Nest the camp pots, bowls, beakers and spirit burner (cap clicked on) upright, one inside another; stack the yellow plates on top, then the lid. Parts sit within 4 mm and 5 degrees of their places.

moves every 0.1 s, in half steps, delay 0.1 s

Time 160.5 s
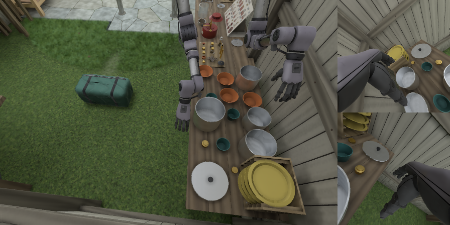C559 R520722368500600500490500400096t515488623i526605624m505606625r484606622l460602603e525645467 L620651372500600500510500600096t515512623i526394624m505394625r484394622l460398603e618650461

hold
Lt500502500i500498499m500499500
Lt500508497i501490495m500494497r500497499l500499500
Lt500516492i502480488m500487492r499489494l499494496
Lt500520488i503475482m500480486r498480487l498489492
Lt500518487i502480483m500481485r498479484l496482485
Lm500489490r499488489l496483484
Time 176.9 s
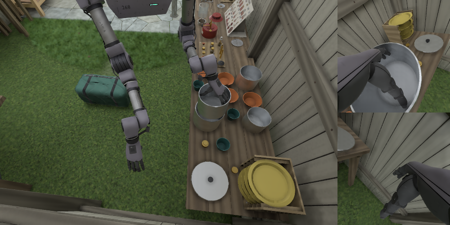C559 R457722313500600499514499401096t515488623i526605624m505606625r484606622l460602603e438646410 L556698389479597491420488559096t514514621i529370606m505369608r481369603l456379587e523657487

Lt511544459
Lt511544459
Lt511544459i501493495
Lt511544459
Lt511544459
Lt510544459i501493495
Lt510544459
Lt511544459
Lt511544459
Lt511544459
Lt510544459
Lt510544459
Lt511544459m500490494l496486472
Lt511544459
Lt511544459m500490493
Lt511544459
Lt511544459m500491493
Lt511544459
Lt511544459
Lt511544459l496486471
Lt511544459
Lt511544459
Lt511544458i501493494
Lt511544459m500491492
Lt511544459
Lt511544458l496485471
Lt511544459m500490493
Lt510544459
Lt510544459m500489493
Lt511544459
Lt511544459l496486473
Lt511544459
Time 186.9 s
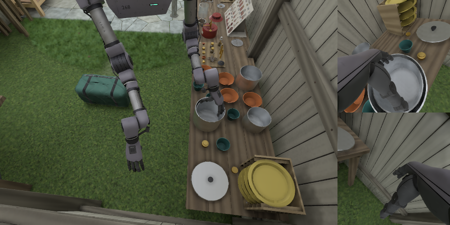C559 R457722312500600499514499401096t515488623i526605624m505606625r484606622l460602603e438646410 L563717392472596494418480553096t515520619i527388621m505386621r483386618l459394601e532656487

L576486568502472498500m500505503
L583500574500468498500t500495503i499505503m500505503r500505503
L586500576500466498500t500496502m500505502r500505502
L583500574502468498500i500503501m500502501
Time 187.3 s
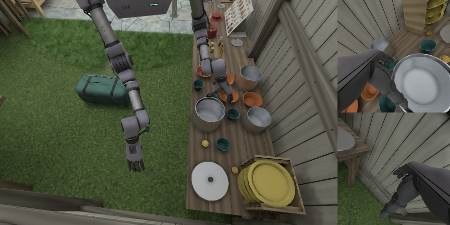C559 R457722313500600499514500401096t515488623i526605624m505606625r484606622l460602603e438646410 L579715407476596488408481533096t515514622i526395624m505392625r484393621l461402605e549647500

L583500574502468498500t500490503i500505502m500503501
L583500574499466496500t500498500i500499500
L583500572499466496500i500498500m500501500
L583502574502468498500
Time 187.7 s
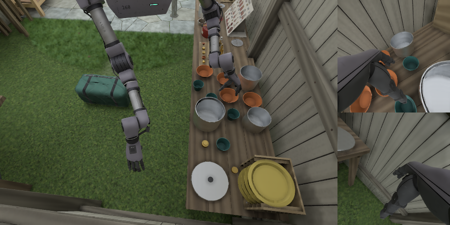C559 R457722313500600499514499401096t515488623i526605624m505606625r484606622l460602603e438646410 L597715422481597483402483510096t515509624i526396625m505395626r484395622l461402605e565633508

L583500572502468498500t500502500
L583500574501466496500
L583502574499466496500
L583508574500468498500
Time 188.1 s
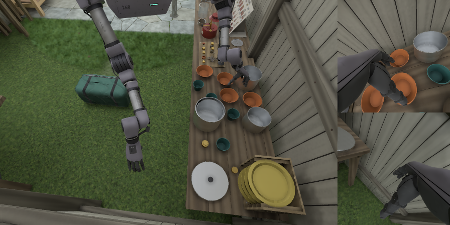C559 R457722313500600499514499401096t515488623i526605624m505606625r484606622l460602603e438646410 L615715438487597479402484486096t515511623i526395624m505395625r484395622l461402605e578619510

L581512573500468498500
L581514573502466498500
L581518573501466496500
L581522571501468496500
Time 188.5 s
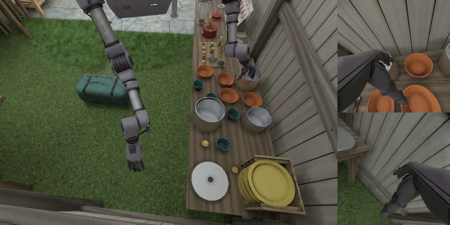C559 R457722313500600499514499401096t515488623i526605624m505606625r484606622l460602603e438646410 L633718453494597477408486463096t515511623i526395624m505395625r484395622l461402605e583613509

L578528569502470498500
L576530570502470498500
L571528563501470496500
L554524550502476498500
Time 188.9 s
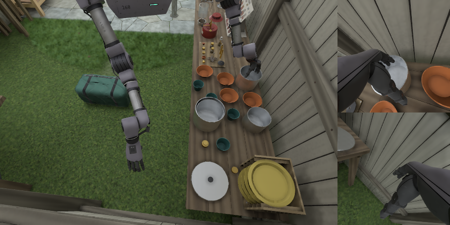C559 R457722313500600499514499401096t515488623i526605624m505606625r484606622l460602603e438646410 L649724467501597477418487444096t515511623i526395624m505395625r484395622l461402605e581620505

L536516533500484498500
L520508518
L510504508502496498500
hold
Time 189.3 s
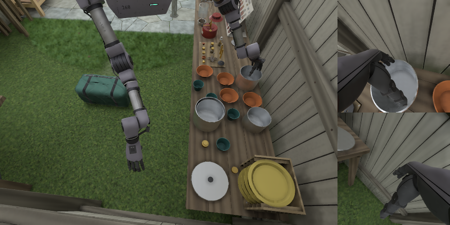C559 R457722313500600499514499401096t515488623i526605624m505606625r484606622l460602603e438646410 L655726472503597477422488438096t515511623i526395624m505394625r484395622l461402605e580623502

hold
hold
L500516500
L500536500
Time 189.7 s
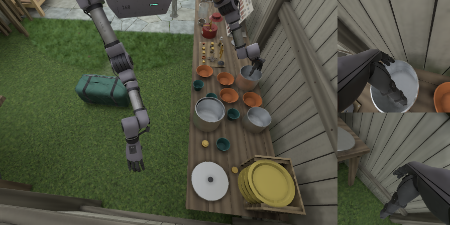C559 R457722313500600499514499401096t515488623i526605624m505606625r484606622l460602603e438646410 L655727473504597477423488438096t515511623i526395624m505394625r484395622l461402605e579625501

L498552500
L498554500
L500552500
L500546500500500500500t500503499i500497499m500497499r500497499
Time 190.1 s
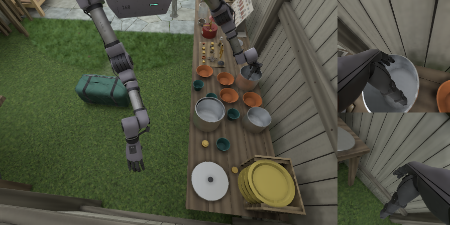C559 R457722313500600499514499401096t515488623i526605624m505606625r484606622l460602603e438646411 L655738473503597477423488438096t515511623i526395624m505394625r484395622l461402605e574636490

L500538500l499496498
L500530500l499497498
L498518500t500505498i500496498m500496498r500495498l499494497
L500506500t500507496i501495497m500495497r499494497l498492495
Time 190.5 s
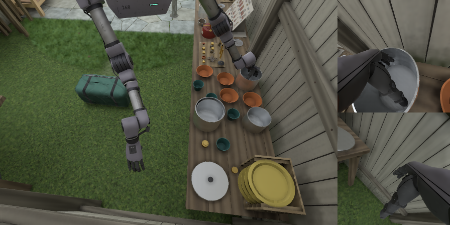C559 R457722312500600499514499401096t515488623i526605624m505606625r484606622l460602603e438646411 L654745472503597476423488438096t515514622i526392623m505391624r484391620l460398603e571642478

Lt500507496
Lt500506496
Lt500506498i500501500
Lt500498500i500508502m500502500
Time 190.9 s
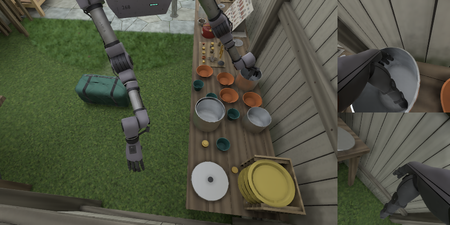C559 R457722313500600499514499401096t515488623i526605624m505606625r484606622l460602603e438646410 L654745473503597477423488438096t514517621i527388621m505389622r483386618l459393600e571642477

Lt500483505i499514504m500506501
Lt500479506i499513504m500507501
L500500500t500490503i500504501m500502500r500500499l499497497
Lt501510497i501490497m500494498r500498499l499496497
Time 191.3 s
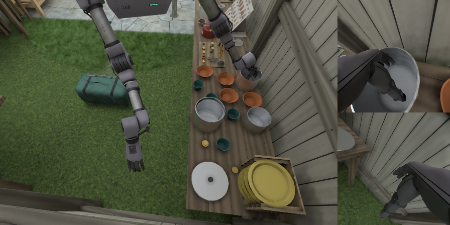C559 R457722313500600499514499401096t515488623i526605624m505606625r484606622l460602603e438646410 L655745473503597477423488438087t514500626i525402625m505395623r483386618l459392599e571642477

L498500500t501521492i502483494m500489497r500498498
Lt500518493m500491497r500498499l499496497
Lt500510495r500499499
Lt500508496
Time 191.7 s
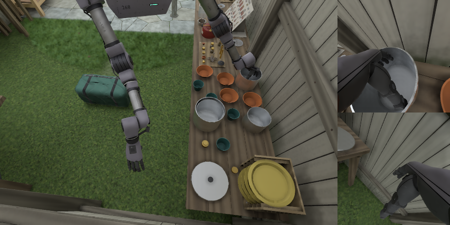C559 R457722313500600499514499401096t515488623i526605624m505606625r484606622l460602603e438646410 L654745473504597477423488438096t514516620i527386619m505386620r483384616l458390598e571642478

Lt501509496i500498499
Lt501511496m500497499r500499500
L500500498t501515494i501495497m500494497r500497498l499497497
L497498497t502515494m500495498r500499499l499498498
L495498495t502521489i501491494m500490494r500497497l499494494
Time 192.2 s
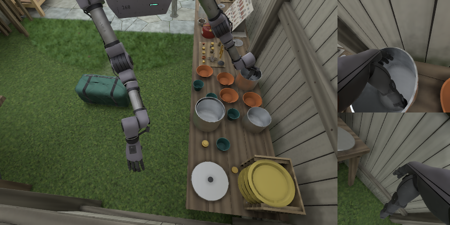C559 R457722313500600499514499401096t515488623i526605624m505606625r484606622l460602603e438646410 L654745472504597477423488438096t514515622i527386619m505386620r483382615l459390598e571642478

L495498497t502523488r500498498l498493493
L497498495t501528482i502486490m500486491r499495496l498491491
L497498497t502530477i502485490m500484490r499494496l497487486
L498500498t502533475i502485490m500483489r499494496l497488487
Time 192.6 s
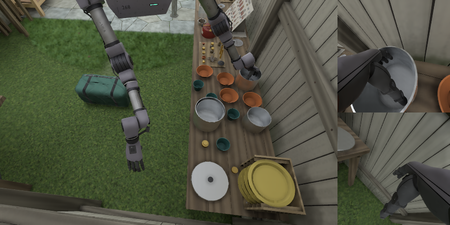C559 R457722313500600499514499401096t515488623i526605624m505606625r484606622l460602603e438646410 L653744471503597477423488438096t514510623i527383615m505382617r482378611l458387596e571642481

Lt503536472i502484490m500483489l497488486
Lt503540468i502485490m500484490r500497498l497489486
Lt504543466i502484490m500484490
Lt504545464i502484490m500483490l497489486
Lt505545464i502483489
L502494500t506545463m500482489
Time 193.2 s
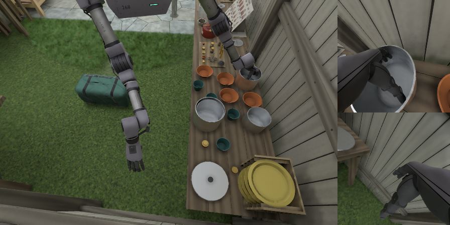C559 R457722313500600499514499401096t515488623i526605624m505606625r484606622l460602603e438646410 L653745471503597477423488438096t514508623i528381614m505379614r482375609l457385594e571642481

L502474502t507545463i502482488
L502450502t507545464i502481488m500481489
L495424497500504500500t508545463i502481487
L482408483500508500500t508546463i502480486m500480488
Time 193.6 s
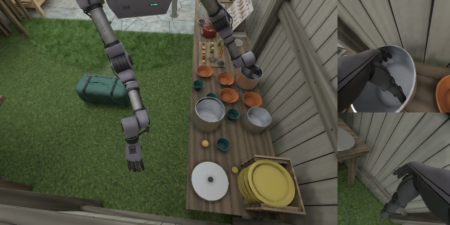C559 R457722313500600499514500401096t515488623i526605624m505606625r484606622l460602603e438646410 L653738471504597477423488438096t515507623i528380614m505379614r482375609l457385594e574634495

L462410467500516502500t508546463r500499500
L445424452500522502500t508546463i502480485m500480488
L428442442498528502500t507546463i502480485
L423456435498530502500t507547462i502480484m500480487r500501500
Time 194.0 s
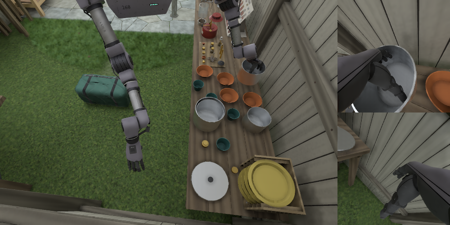C559 R457722313500600499514500401096t515488623i526605624m505606625r484606622l460602603e438646410 L644720464501597477416489448096t517506624i528379614m505377614r482374609l458386594e583614508

L422464433500532502500t507547462i502480484
L422464431500532502500t507547462i502479484m500480487
L422462433498532502500t507547462
L423464435498532500500t506548462i502480484
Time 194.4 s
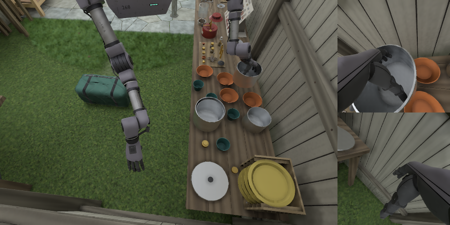C559 R457722313500600499514499401096t515488623i526605624m505606625r484606622l460602603e438646410 L628713450496597478406488467096t518505624i528378613m505376614r482376609l457386594e587606509

L422464431500532500500t505548462
L420466431500532502500t505548462i502480483
L424464432500530502500t505548462
L422464433498530500500t505548462
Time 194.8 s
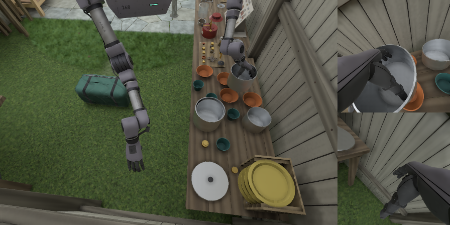C559 R457722313500600499514499401096t515488623i526605624m505606625r484606622l460602603e438646410 L611705436491597479401488490096t519505624i528377613m505376614r482375609l457385594e586608510

L422468431498532500500t505548462
L420472431500532502500t505548462
L422478431500532502500t505548462
L419484429500532500500t505548462
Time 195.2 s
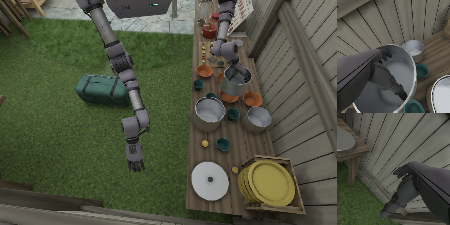C559 R457722313500600499514499401096t515488623i526605624m505606625r484606622l460602603e438646410 L594699422486597482401488512096t519505624i528377613m505376614r482375609l457385594e574623511

L415494428498532500500t504548462
L415502426498534500500t504548462
L419510429500532500500t504548462i503479483m500482488l498489486
L420516431500532500500t504548462
